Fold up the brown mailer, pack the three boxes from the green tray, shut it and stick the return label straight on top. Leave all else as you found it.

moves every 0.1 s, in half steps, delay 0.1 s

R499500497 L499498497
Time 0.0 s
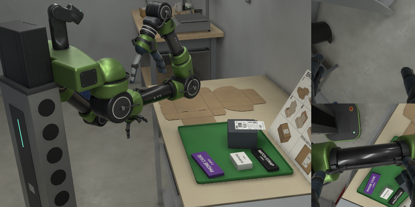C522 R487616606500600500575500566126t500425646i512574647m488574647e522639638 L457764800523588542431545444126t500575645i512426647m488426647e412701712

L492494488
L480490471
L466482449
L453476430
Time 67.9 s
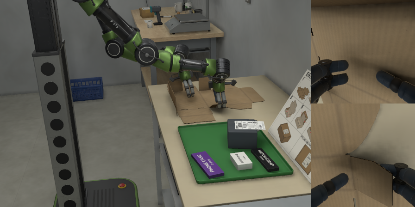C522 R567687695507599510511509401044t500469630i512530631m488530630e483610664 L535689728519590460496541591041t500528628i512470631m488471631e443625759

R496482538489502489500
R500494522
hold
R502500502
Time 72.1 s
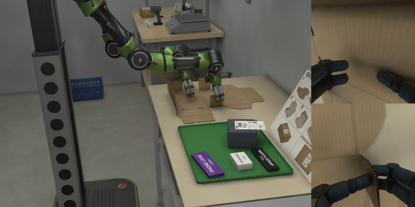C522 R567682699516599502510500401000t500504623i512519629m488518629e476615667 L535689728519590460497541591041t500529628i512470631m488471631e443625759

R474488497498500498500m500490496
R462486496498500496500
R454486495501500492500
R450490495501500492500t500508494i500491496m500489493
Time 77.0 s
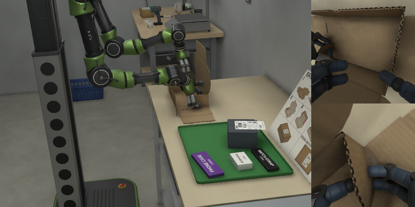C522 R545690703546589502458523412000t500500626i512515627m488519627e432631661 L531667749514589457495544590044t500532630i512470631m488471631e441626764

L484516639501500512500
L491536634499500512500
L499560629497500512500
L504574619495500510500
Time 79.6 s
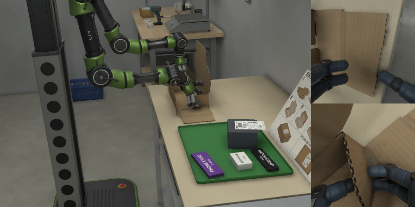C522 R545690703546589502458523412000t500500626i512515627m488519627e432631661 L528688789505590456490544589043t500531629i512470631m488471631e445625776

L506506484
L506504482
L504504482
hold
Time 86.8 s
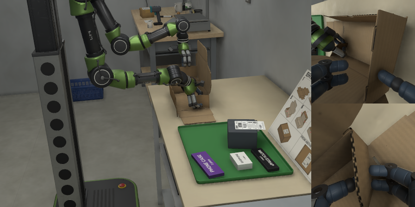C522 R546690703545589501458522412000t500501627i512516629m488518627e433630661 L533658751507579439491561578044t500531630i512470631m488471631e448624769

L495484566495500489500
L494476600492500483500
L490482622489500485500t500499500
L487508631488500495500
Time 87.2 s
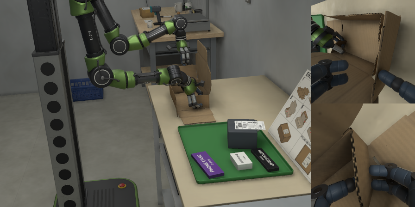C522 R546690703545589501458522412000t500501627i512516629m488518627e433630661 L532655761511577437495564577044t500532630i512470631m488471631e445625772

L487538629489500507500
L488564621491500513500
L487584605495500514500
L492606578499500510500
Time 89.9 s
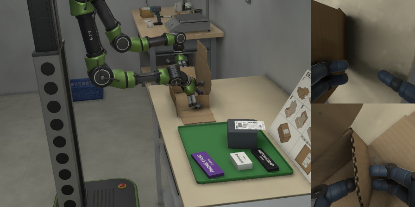C522 R546690703545589501458522412000t500501627i512516629m488518627e433630661 L530681783510570429496571570043t500531630i512470631m488471630e445624780

L510478443485500492500
L508482440484502496500m500499500
L508488440486502499500
L508494439490502497500
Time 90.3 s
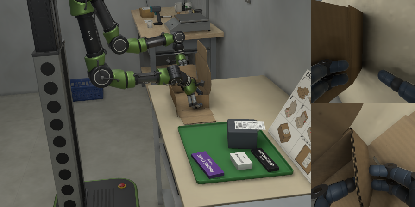C522 R546690703545589501458522412000t500501627i512516629m488518627e433630661 L532676773513563424500577564043t500531630i512470631m488471630e443625778

L508498437494500495500
L508500439501500494500
L507502448503500492500
L506504460507500495500
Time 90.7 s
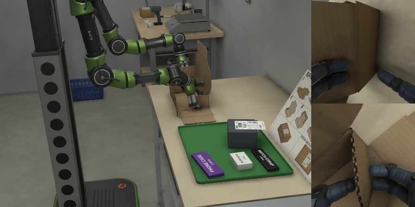C522 R546690703545589501458522412000t500501627i512516629m488518627e433630661 L533675762514560421503580561043t500531630i512470630m488470630e441626775

L505506474516498500500
L504504482528496505500
L503504490533494507500i500499502
L503504490537494510500i500498503m500500501
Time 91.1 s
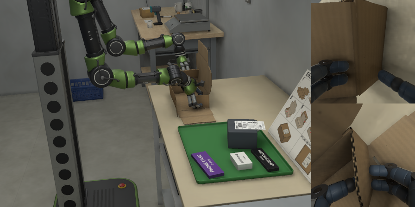C522 R546690703545589501458522412000t500501627i512517629m488518627e433630661 L534675758516566427503574567043t500531630i512472629m488471630e440627773

L503506492537496510500
L503508492537496510500i500496504m500499502
L503510494525498507500
L503512494516498504500i500495505
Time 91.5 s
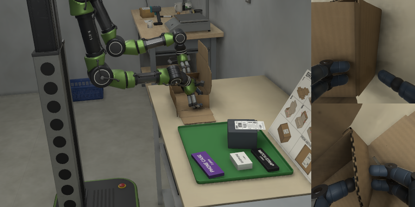C522 R546690703545589501458523412000t500501627i512517629m488518627e433630661 L533674758514581443498558581042t500531630i512473628m488471630e441626770

Li500495505
Li500494505
Li500494505
Li500494505
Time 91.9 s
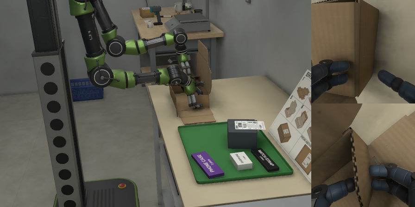C522 R546690703545589501458523412000t500501627i512517629m488518627e433630661 L533675757513584448497553585043t500531630i512472629m488470631e442626769

hold
L502516496i500493505
L502522496
L502526496
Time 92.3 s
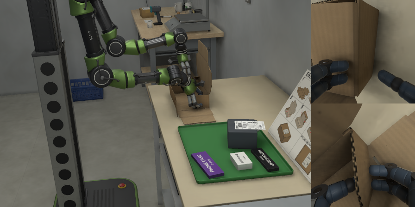C522 R546690703545589501458523412000t500501627i512516629m488518627e433630661 L533675757513584448497553585044t500531630i512469630m488470631e442626769

L502526496m500501499
R492538503 L502524496i500499504
L502522498
L502524498i500503502
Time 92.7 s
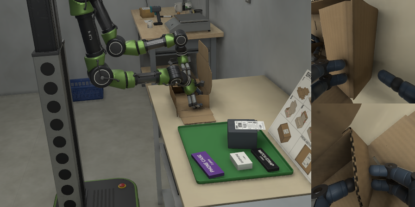C522 R546690703545589501458523412000t500501627i512516629m488518627e433630661 L533677757513584447497553584047t500531630i512464633m488469631e442626769

L502526500i500505501
L502526500i500507500m500503501
L500526500i500508499
L500526500i500509498m500506501
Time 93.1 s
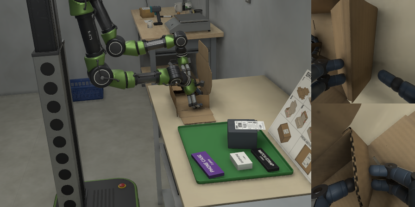C522 R546690703546589502458523412000t500501627i512516629m488518627e433630661 L534679757513584447497554584049t500531630i512463634m488467630e442626769

L500524502i500510498
L500524504i500511498m500508500
L499526506i500511498m500508500
L499526506i500512498m500509500
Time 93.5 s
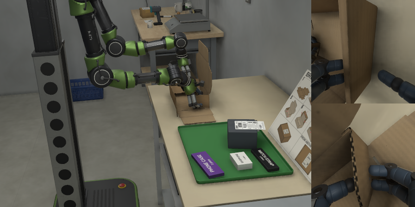C522 R546690703546589502458523412000t500501627i512516629m488518626e433630661 L534680756513584447497553584048t500531630i512465632m488467631e441626769

L501524506i500511498
L501522506i500512498m500509499
L501522506i500511497
Li500510497m500508498
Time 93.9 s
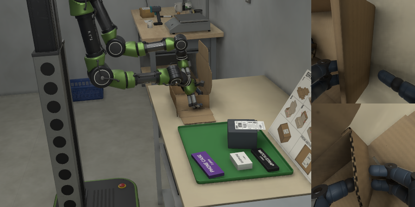C522 R546690703545589501458523412000t500501627i512516629m488518626e433630661 L534683756513584448496553585045t500531630i512469632m488469632e441626769

hold
Li500509497
Li500509496m500507497
hold
Lt500496500i500506498m500505498
L499504506506498501500t500495500i500502500m500502499
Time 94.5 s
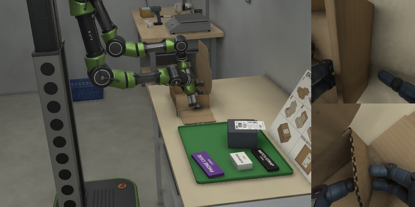C522 R546690703545589502458523412000t500501627i512516629m488518626e433630661 L534684756513585449496552585043t500531630i512470631m488471631e441626769

L500500500516498502500t500495500i500501500m500501500
L501496492526498503500t500495500i500501500
L502492484534496505500t500498499i500503499m500503499
L502494480540496506500t500493496i500508497m500508497
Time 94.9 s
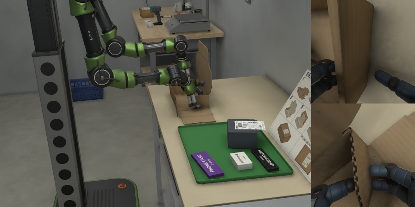C522 R546690703545589501458523412000t500501627i512516629m488518626e433630661 L533684755513589456495545589038t500525630i512469631m488470631e441626767

L504500478540496506500t500487492i500513495m500513495
L503514486532498505500t500483489i500515494m500515494
L503526494522498504500t500489493i500511496m500510496
L502536500514498505500t500492498i500509498m500509498
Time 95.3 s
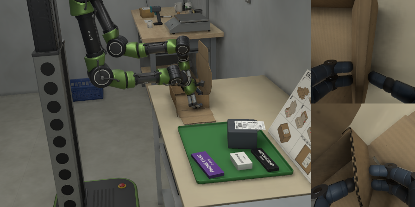C522 R546690703545589501458523412000t500501627i512516629m488518626e433630661 L533683753511597478492523597016t500513623i512480627m488481627e445625763

L502540500512500505500t500498504i500503502m500503502
L502536498510500505500t500502506i500500503m500500503
L502530498t500505506i500497503m500498503
L502518498504500502500t500507505i500495503m500496503
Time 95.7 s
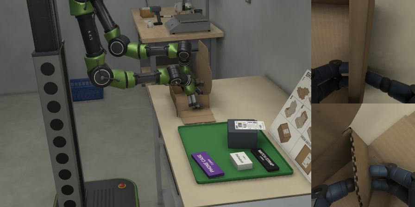C522 R546690703545589501458523412000t500501627i512516629m488518626e433630661 L533689753508599486491515598009t500511624i512484627m488484628e447624761

Lm500496502
hold
Lt500506501i500498501m500498501
hold
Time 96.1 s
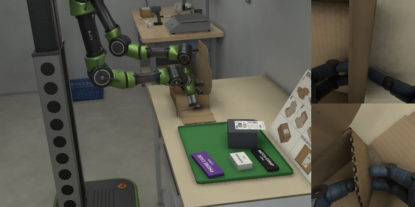C522 R546690703545589501458523412000t500501627i512516629m488518626e433630661 L533691753507599487491513599020t500517629i512479630m488480630e448624761

Lm500498500
Lm500499500
hold
L502500498i500501500
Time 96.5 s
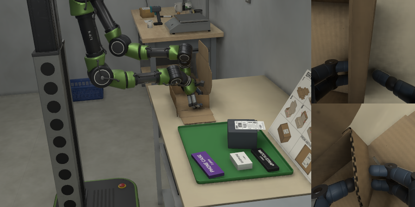C522 R546690703545589501458523412000t500501627i512516629m488518626e433630661 L533691753507599487491513599027t500522629i512478631m488478631e448624761

L505500494500500498500m500501500
L505498494
hold
hold
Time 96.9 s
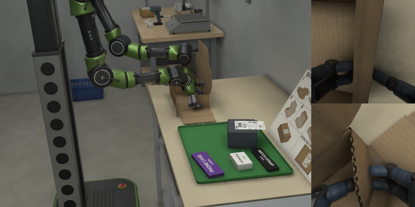C522 R546690703545589501458523412000t500501627i512516629m488518626e433630661 L534690752508599487491513599027t500522629i512478631m488478631e448624760

L502502500i500502499
hold
Lm500501499
hold
hold
L502504502i500502499
Lm500501500
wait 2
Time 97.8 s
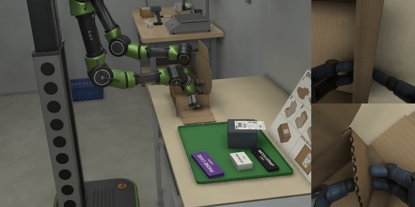C522 R546690703545589501458523412000t500501627i512516629m488518626e433630661 L534691752508599487491513599026t500522629i512479630m488479630e448624760

L502502502498500500500t500495500i500501500
Li500500501m500499500
Lt500495500i500499500
L502502502t500495500i500500499
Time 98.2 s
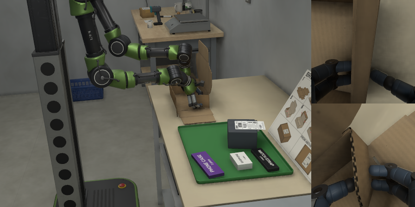C522 R546690703545589501458523412000t500501627i512516629m488518626e433630661 L534691753508599487491514599023t500518629i512478631m488478631e447624761

Lt500495500i500500499
Lt500495500
Lt500497498i500503499m500503499
Lt500491493i500509496m500509496
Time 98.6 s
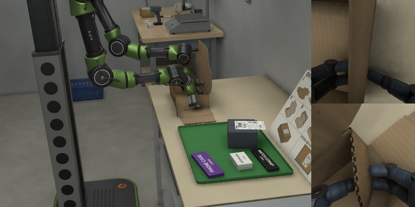C522 R546690703545589501458523412000t500501627i512516629m488518626e433630661 L534691753509599487491514599019t500514630i512477631m488477631e447624761

Lt500485488i500515493m500514493
Lt500484488i500514494m500514494
Lt500485490i500510496m500510496
Lt500487493i500508499m500508499
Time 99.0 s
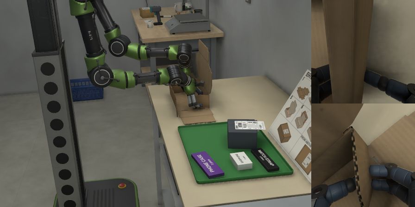C522 R546690703545589501458523412000t500501626i512517629m488518626e433630661 L533691754508599486491514599004t500508625i512487626m488487626e447624761

Li500508498m500508498
Lt500486492i500509497m500509497
Lt500484490i500510496m500510496
hold
Lm500510495
L503500492i500510495
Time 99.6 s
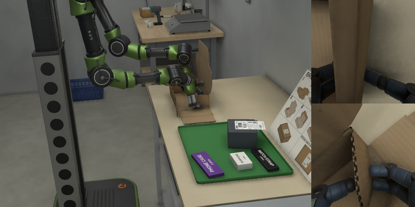C522 R546690703545589501458523412000t500501627i512517629m488518626e433630661 L533691754508599486491514599003t500508627i512488629m488487629e447624761

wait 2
L503504494
L503510494
L503514494
L502514496
L502514496
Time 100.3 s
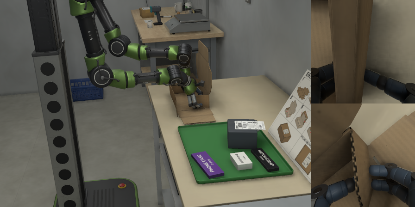C522 R546690703545589501458522412000t500501627i512516629m488518626e433630661 L533692754509599486491514599003t500507627i512487629m488487628e447624761

hold
hold
L503502492t500492496i500505498m500506498
L501492492t500500501i500501500m500501500
L503490492t500501500i500499500m500499500
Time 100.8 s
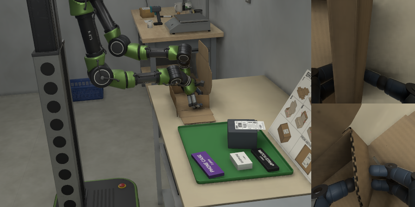C522 R546690703545589501458523412000t500501627i512516629m488518626e433630661 L533691754509599486491514599004t500508627i512487629m488487629e447624761

Lt500502499i500498500m500497500
L503496494t500502498i500496499m500496499
Lt500501498
Lt500500498i500498499m500498499
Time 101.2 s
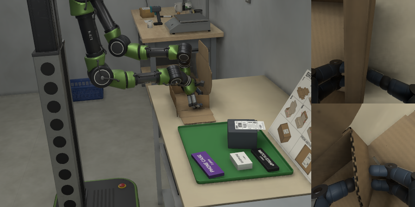C522 R546690703545589501458523412000t500501627i512516629m488518626e433630661 L533690753508599486491514599012t500513628i512483629m488483629e447624761

Li500499500
Lm500499500
hold
Lt500498499
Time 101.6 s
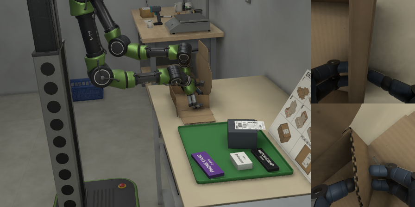C522 R546690703545589501458522412000t500501627i512516629m488518626e433630661 L533690753508599486491514599015t500514627i512481629m488481629e447624761

hold
Lm500501500
Lt500505500i500497500m500497501
L502494498498500500500t500507501i500495501m500495502
L502486498494500497500t500509502i500495501m500495502
L502476498490500497500t500505502i500496501m500496501
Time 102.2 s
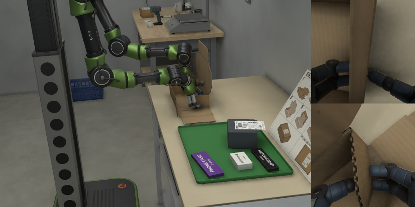C522 R546690703545589501458522412000t500501627i512516629m488518626e433630661 L533690753509599486491515599021t500517627i512479629m488479630e447624761

L502470498488500495500m500497501
L504466498482502494500i500499501
L504468504476502496500m500501500
L503472514466502497500i500501500m500502499
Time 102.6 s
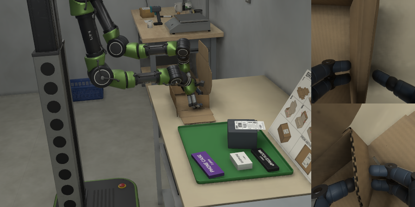C522 R546690703545589501458522412000t500501627i512516629m488518626e433630661 L534684752512597479492522597031t500522629i512474631m488474631e444625762

L502476520460504498500m500504500
L502476524458504498500i500502500m500504500
L502476524464504498500i500503499
L500480520476502500500m500504499
